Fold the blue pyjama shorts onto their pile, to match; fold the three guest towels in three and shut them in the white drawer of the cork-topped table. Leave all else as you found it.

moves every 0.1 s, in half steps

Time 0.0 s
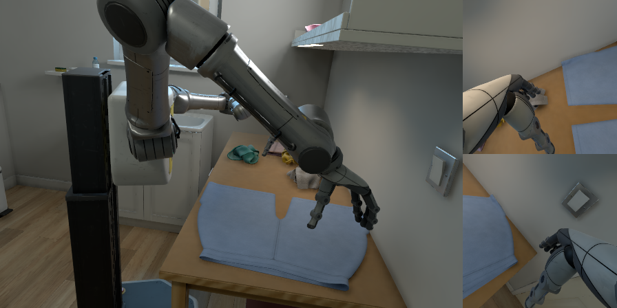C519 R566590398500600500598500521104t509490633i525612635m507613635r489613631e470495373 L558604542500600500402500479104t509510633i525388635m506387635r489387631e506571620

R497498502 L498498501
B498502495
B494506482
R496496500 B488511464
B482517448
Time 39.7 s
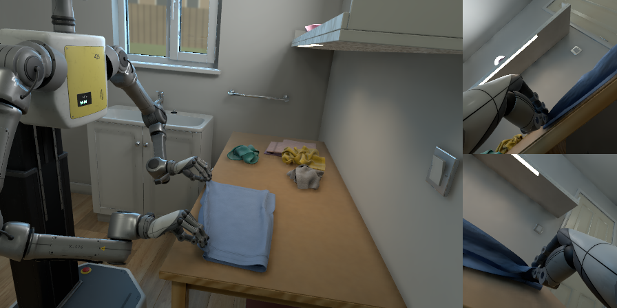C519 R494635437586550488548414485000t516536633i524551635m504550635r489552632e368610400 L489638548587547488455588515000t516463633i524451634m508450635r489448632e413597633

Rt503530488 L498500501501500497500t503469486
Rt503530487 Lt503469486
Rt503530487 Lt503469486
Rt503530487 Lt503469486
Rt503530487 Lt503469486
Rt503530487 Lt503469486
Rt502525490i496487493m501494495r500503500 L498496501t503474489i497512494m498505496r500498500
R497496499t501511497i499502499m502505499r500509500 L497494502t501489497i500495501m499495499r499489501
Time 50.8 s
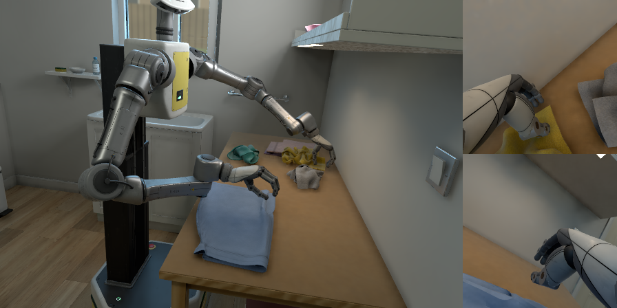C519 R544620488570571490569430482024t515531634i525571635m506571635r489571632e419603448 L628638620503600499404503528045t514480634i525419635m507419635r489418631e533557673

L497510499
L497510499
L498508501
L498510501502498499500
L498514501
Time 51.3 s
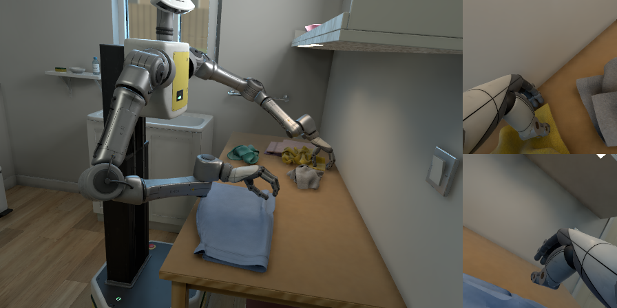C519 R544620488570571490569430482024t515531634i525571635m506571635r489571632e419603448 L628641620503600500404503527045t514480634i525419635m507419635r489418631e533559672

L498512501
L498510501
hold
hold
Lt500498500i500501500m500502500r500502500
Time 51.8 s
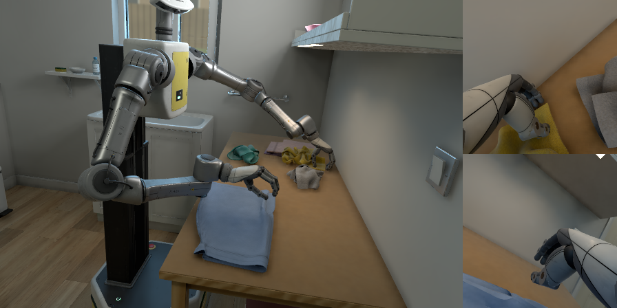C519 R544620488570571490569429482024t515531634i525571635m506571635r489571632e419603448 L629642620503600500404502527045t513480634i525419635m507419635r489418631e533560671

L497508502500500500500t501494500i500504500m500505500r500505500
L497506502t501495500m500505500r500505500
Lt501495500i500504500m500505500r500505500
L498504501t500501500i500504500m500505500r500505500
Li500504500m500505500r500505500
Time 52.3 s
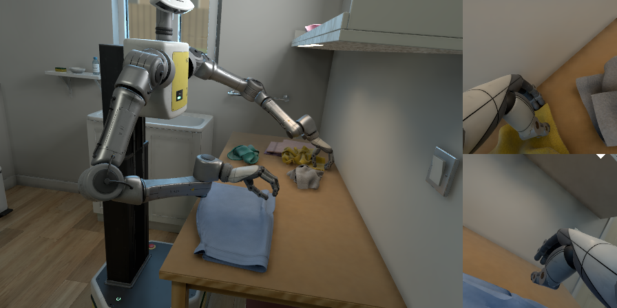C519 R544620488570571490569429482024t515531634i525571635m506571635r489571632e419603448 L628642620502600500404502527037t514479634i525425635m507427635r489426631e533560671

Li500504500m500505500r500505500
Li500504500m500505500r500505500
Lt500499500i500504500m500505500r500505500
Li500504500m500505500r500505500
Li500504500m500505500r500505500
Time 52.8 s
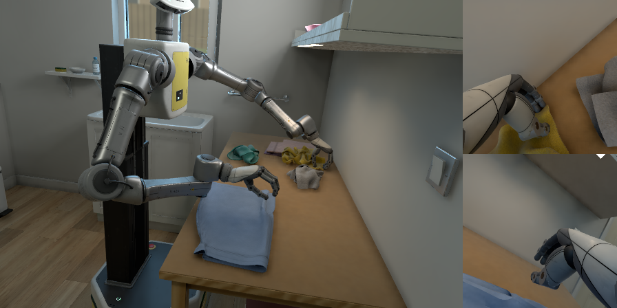C519 R544620488570571490569429482024t515531634i525571635m506571635r489571632e419603448 L628642620502600500404502527030t514479634i525432635m507435636r489434631e533560671

Li500504500m500506500r500505500
Li500504500m500506499r500505500
Li500504500m500506499r500505500
Li500504500m500505500r500505500
Li500504500m500504500r500505500
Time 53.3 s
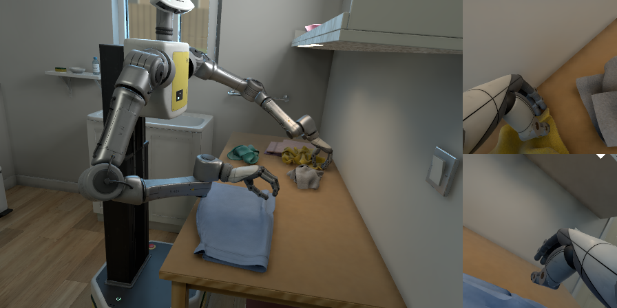C519 R544620488570571490569429482024t515531634i525571635m506571635r489571632e419603448 L628642620502600500404502527022t514479634i525438635m507443635r489442632e533560671

Li500505500m500505500r500505500
Li500505500m500505500r500505500
L498506501i500505500r500504500
Li500505500
L498504501i500505499
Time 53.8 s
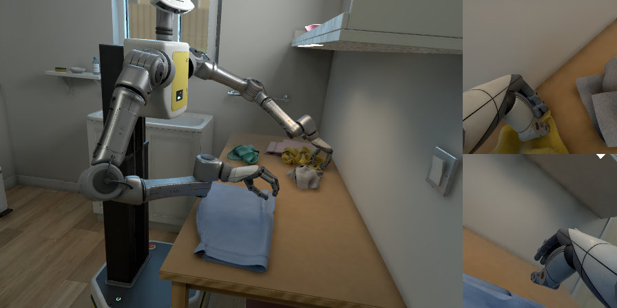C519 R544620488570571490569429482024t515531634i525571635m506571635r489571632e419603448 L628642620502600500404502527016t514479634i525445636m507449635r489448632e533560671

Lt501489499i499504498m499502499
Lt502476496i498509496m499506497
Lt504464490i496513493m499509495
Lt504462487i496515493m499509495
L499504498t503468489
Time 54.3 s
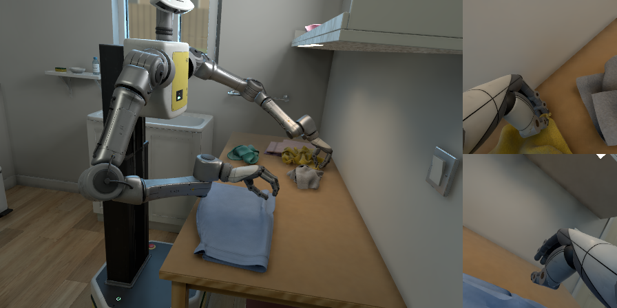C519 R544620488570571490569429482024t515531634i525571635m506571635r489571632e419603448 L628642620502600500404502527001t516469633i525453633m508450635r489449632e533560671

Lt503468488i494511495
Lt503468488i495514493
Lt504467487
Lt504467487
Lt504466487
Lt504466487
L499504498t504466487
Lt504466487
Lt504466487
L499502498t504466487
Lt504466486
L499504498t504466486
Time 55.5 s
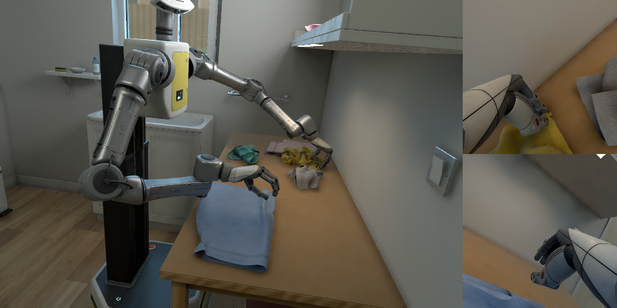C519 R544620488570571490569429482024t515531634i525571635m506571635r489571632e419603448 L628642620502600500404502527000t516468634i524452633m508450635r489449632e533560672

Lt504466486
Lt504466486
Lt504466486
Lt504466486
Lt504466486
L498498501t504466486
L497490499t504466486
L496480498t504466486
L492462498t504466486
L488448500t504467486
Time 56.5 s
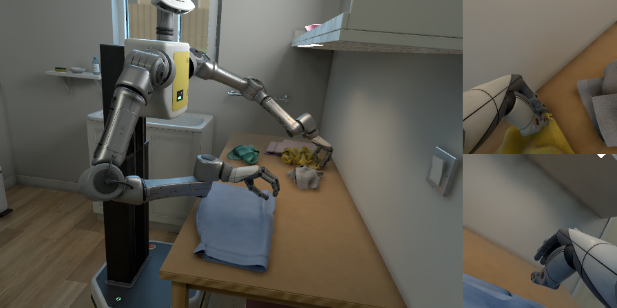C519 R544621488570571490569430482024t515531634i525571635m506571635r489571632e419603448 L628638620503600500404502527000t516467634i524452633m508450635r489449632e533558674

L487440501500500496500t504467486
L487440501497502492500t504467486
L482444502498502489500t504467486
L479444501497500488500t504467486
L477444500498500485500t504467486
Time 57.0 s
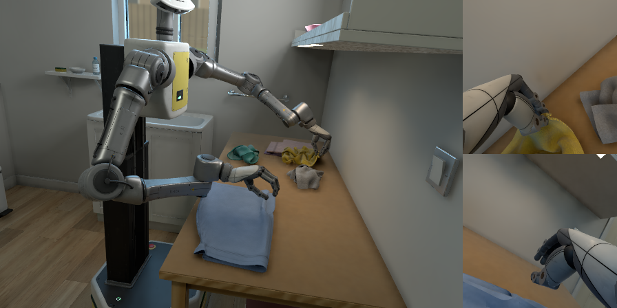C519 R544620488570571490569430482024t515531634i525571635m506571635r489571632e419603448 L625624620510599499404510527000t516467634i524452634m508450635r489449632e529553682

L475446502497500483500t504467486e476490534
L474446500497502483500t504467486
L475448502497502483500t504467486
L478458502497500488500t504467487
L482470502497500492500t504467487
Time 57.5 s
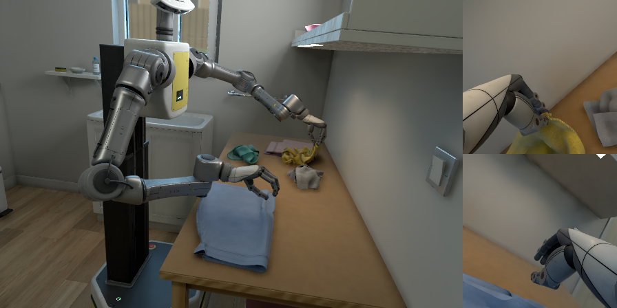C519 R544620488570571490569429482024t515531634i525571635m506571635r489571632e419603448 L619611620524597497407524527000t516467633i524452634m508450635r489449632e522551691

L488482500500500496500t504467487m497509494
Lt504467487
Lt504467487
Lt504467486
Lt504467486
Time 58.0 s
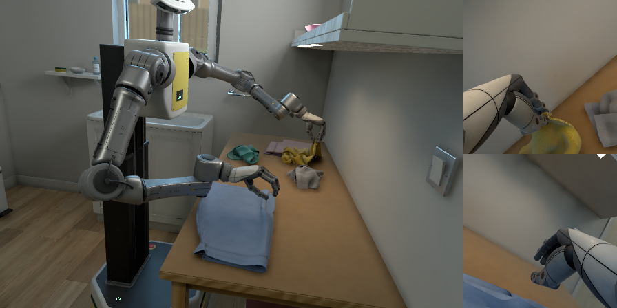C519 R544620488570571490569430482024t515531634i525571635m506571635r489571632e419603448 L618608620526596496407526527000t516466634i525451634m507449636r489449632e521551692

Lt504467486
Lt504467486
Lt504467486
Lt504467486
Lt504467486
Lt504467486
Lt504467486
Lt504467486
L496492500499500498500t504467486
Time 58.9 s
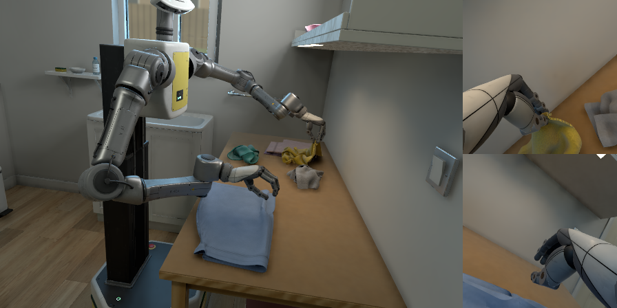C519 R544620488570571490569430482024t515531634i525571635m506571635r489571632e419603448 L618608620526597496407526527000t516466634i525451634m507449636r489449632e521551692

L491478501499500494500t504467486
L485458502499500487500t504467486
L476436503498500478500t504467486
L472420504496500474500t504467486
L472416504495500473500t504468487e469490529
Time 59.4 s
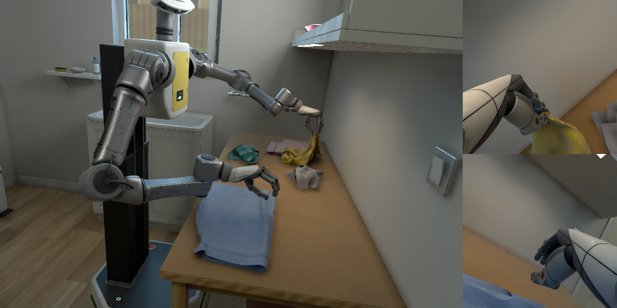C519 R544620488570571490569429482024t515531634i525571635m506571635r489571632e419603448 L615596621539592494412539526000t516466634i525451634m507449636r489449632e515550697

L473416503496500472500t504468487
L473416503496500472500t504468487
L472418504497500473500t504468487
L473416503496500472500t504468487
L472416501496500472500t504468487
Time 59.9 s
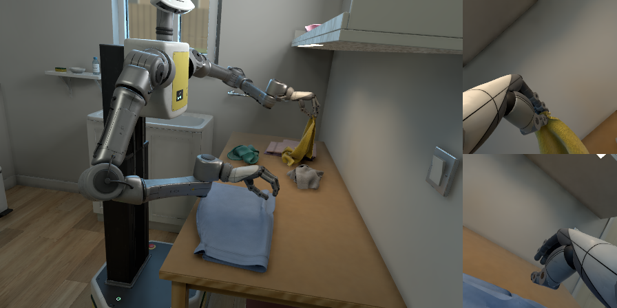C519 R544620488570571490569430482024t515531634i525571635m506571635r489571632e419603448 L609575622560580492424560524000t516465634i525450634m507448636r489449632e507549704

L473418498495502473500t504468487e479494515
L473418495496500474500t504468487
L474418493497500473500t504468487
L474418488496500472500t504468487
L473418486496500472500t503469487e497502502
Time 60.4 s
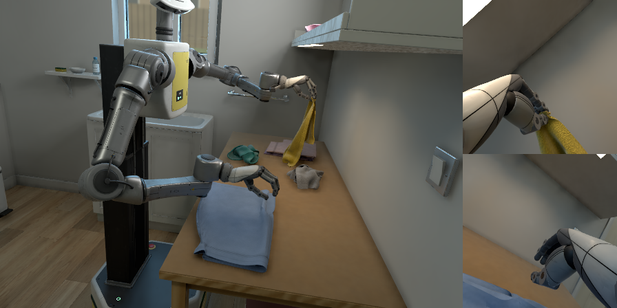C519 R544620488570571490569430482024t515531634i525571635m506571635r489571632e419603448 L604553620577563489440577522000t516465634i525450634m508448636r489449632e503548706

L475424487496500474500t503469486
L481438488497500480500t503469486
L487458491499500487500t503469487
L492478495t503469487
Lt503469487
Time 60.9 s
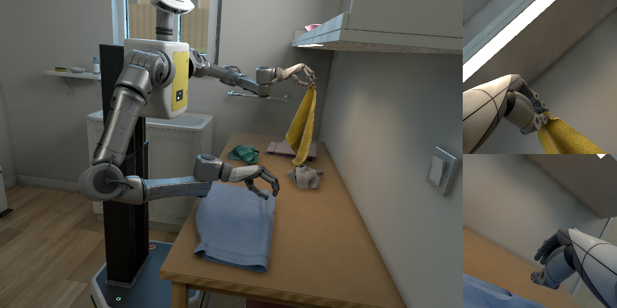C519 R544620488570571490569430482024t515531634i525571635m506571635r489571632e419603448 L600540618585551488452585521000t516464633i525450634m508448636r489449632e503548706

L497498499499500498500t503469487
Lt503469487
Lt503469487
Lt503469487
Lt503469487
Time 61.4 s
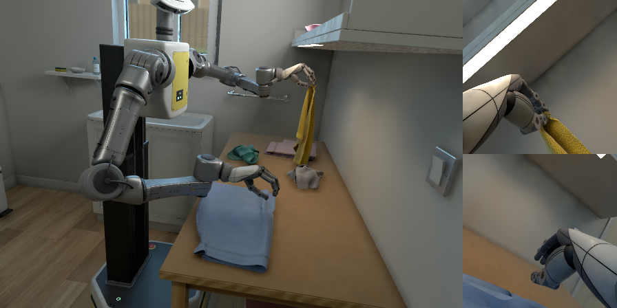C519 R544620488570571490569430482024t515531634i525571635m506571635r489571632e419603448 L600540618586550488453586520000t516464633i525450634m508448636r489449632e503548706

Lt503469487
Lt503469487
Lt503469487
Lt503469487
Lt503469487
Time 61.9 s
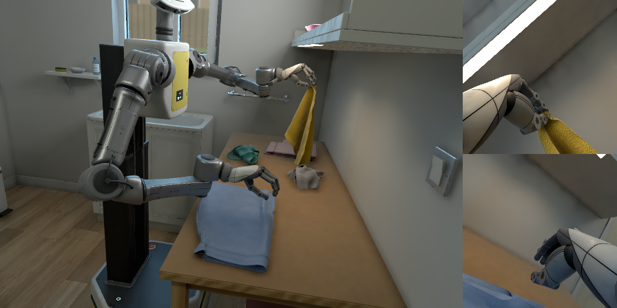C519 R544620488570571490569430482024t515531634i525571635m506571635r489571632e419603448 L600540618586550488453586520000t516464633i525450634m508448636r489449632e503548706

Lt503469487
Lt503469487
Lt503469487
Lt503469487
Lt503469487
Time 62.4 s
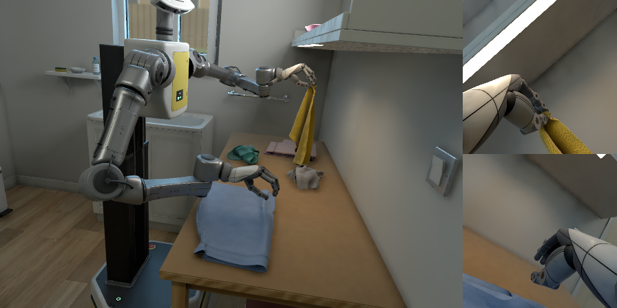C519 R544620488570571490569430482024t515531634i525571635m506571635r489571632e419603448 L600540618586550488453586520000t516464633i525450634m508448636r489449632e503548706

Lt503469487
Lt503469487
Lt503469487
Lt503469487
Lt503469487
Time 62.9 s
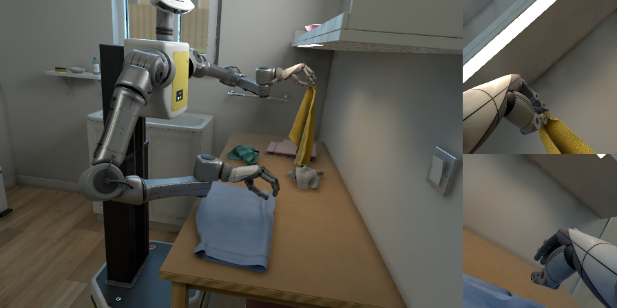C519 R544620488570571490569430482024t515531634i525571635m506571635r489571632e419603448 L600540618586550488453586520000t516464633i525450634m508448636r489449632e503548706

Lt503469487
Lt503469487
Lt503469487
Lt503469487
Lt503469487
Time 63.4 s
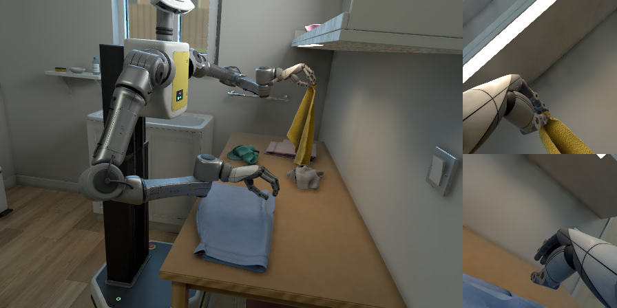C519 R544620488570571490569430482024t515531634i525571635m506571635r489571632e419603448 L600540618586550488453586520000t516464633i525450634m508448636r489449632e503548706

Lt503469487
Lt503469487
Lt503469487
Lt503469487
Lt503469487
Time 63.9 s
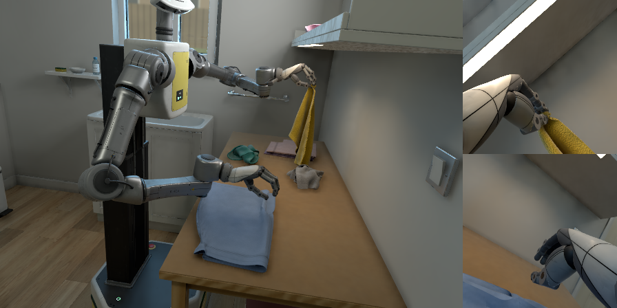C519 R544620488570571490569430482024t515531634i525571635m506571635r489571632e419603448 L600540618586550488453586520000t516464633i525450634m508448636r489449632e503548706

Lt503469487
Lt503469487
Lt503469487
Lt503469487
Lt503469487
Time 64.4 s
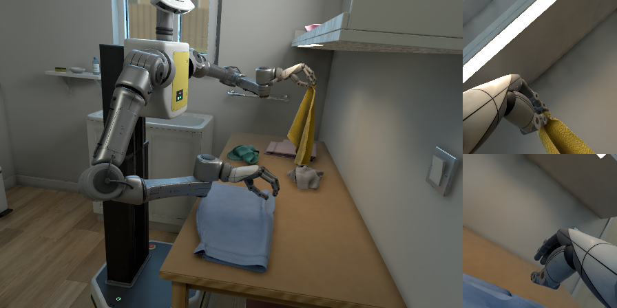C519 R544620488570571490569430482024t515531634i525571635m506571635r489571632e419603448 L600540618586550488453586520000t516464633i525450634m508448636r489449632e503548706

Lt503469487
Lt503469487
Lt503469487
Lt503469487
Lt503469487
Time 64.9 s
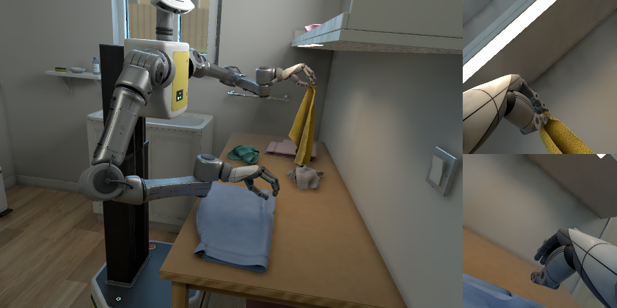C519 R544620488570571490569430482024t515531634i525571635m506571635r489571632e419603448 L600540618586550488453586520000t516464633i525450634m508448636r489449632e503548706

L504496495t503469487
L514492489t503469487
L531488481501500497500t503469487
L546484471500500496500t503469487e545508467
L556484465t503469487
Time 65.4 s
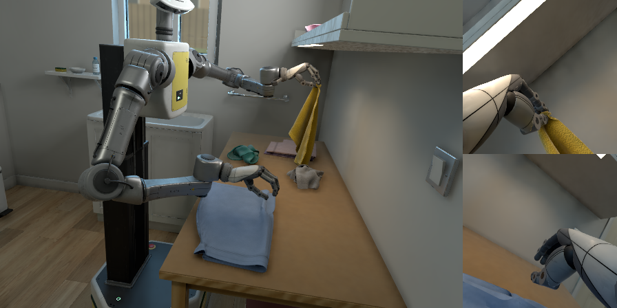C519 R544620488570571490569430482024t515531634i525571635m506571635r489571632e419603448 L606538615586549488454586520000t516464633i525450634m508448636r489449632e509550702

L558482464500500496500t503469487
L549482469t503469487
L537484477t503469487
L522488486501502497500t503469486
L508494495t503469486
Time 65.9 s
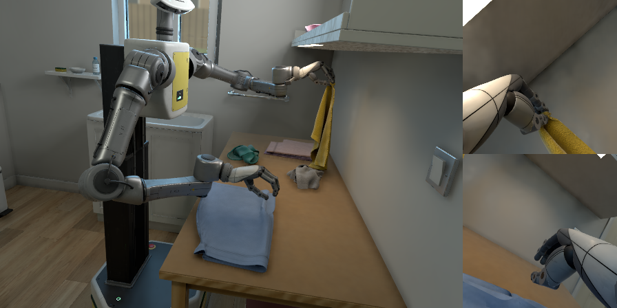C519 R544620488570571490569430482024t515531634i525571635m506571635r489571632e419603448 L618535608587547488456587521000t516464633i525450634m508448636r489449632e519552693

L500496500499500498500t503469487
Lt503469487
Lt503469487
Lt503469487
L497498499t503469487 B499497500
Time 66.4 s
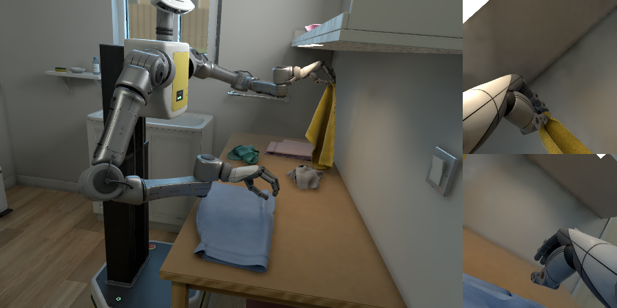C519 R544620488570571490569430482024t515531634i525571635m506571635r489571632e419603448 L619534607588547488456588520000t516464633i525450634m508448636r489449632e519552693

Lt503469487 B497489500
Lt503469487 B495479500
Lt503469487 B493469500
Lt503469487 B491461501
Lt503469487 B488453501
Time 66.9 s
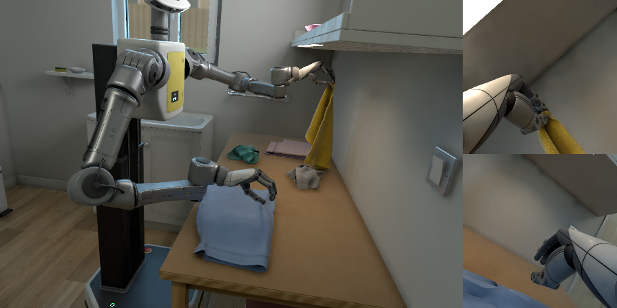C519 R540620477570571490569430482024t515531634i525571635m506571635r489571632e415602437 L614534597588547487456588520000t516464633i525450634m508448636r489449632e515552682

Lt503469487 B486446501
Lt503469487 B485440500
Lt503469487 B485435500
Lt503469487 B484431500
Lt503469487 B483429501
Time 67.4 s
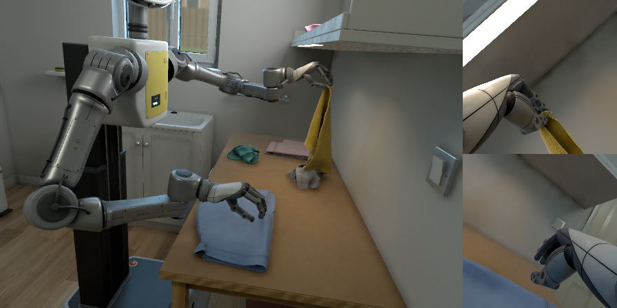C519 R528620448570571490569430482024t515531634i525571635m506571635r489571632e403603407 L603534567588547488456588520000t516464633i525450634m508448636r489449632e503552652

Lt503469487 B482428501
Lt503469487 B482429501
Lt503469487 B483431500
Lt503469487 B484435500
Lt503469487 B485439500
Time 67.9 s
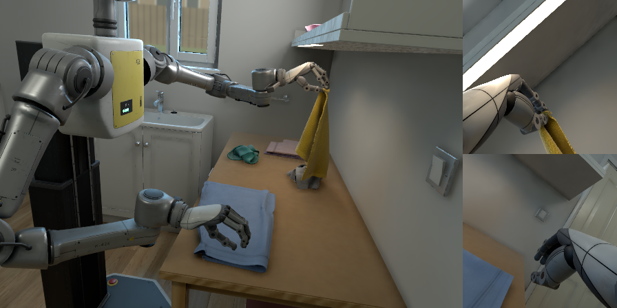C519 R515620414570571491569429482024t515531634i525571635m506571635r489571632e390603373 L589534533588547488456588520000t516464633i525450634m508448636r489449632e489552618

Lt503469487 B487444501
Lt503469487 B488451501
Lt503469487 B490459500
Lt503469487 B492468500
Lt503469487 B495478500
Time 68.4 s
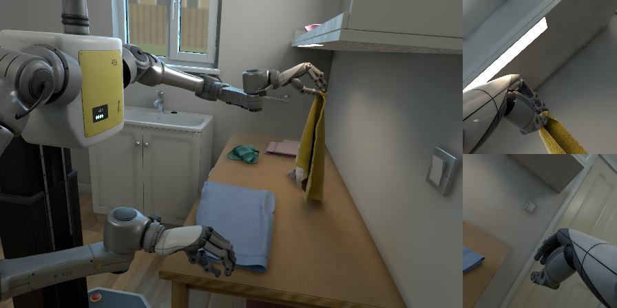C519 R506621391570571491569429482024t515531634i525571635m506571635r489571632e382603350 L580534510588547488456588520000t516464633i525450634m508448636r489449632e480552596

Lt503469487 B497488500
Lt503469487
Lt503469487
Lt503469487
Lt503469487
